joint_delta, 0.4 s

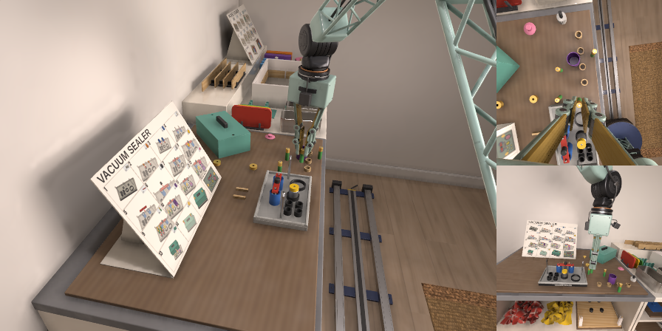R joints 63 38 90 0 52 41, 410 -741 129, 1 0 -100, -97 24 -1, 13. Torso joints 69. Base. Camera 387 225 674, 17 -82 -55, -97 -22 2

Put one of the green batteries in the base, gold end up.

R476438554500512524497 B500500500
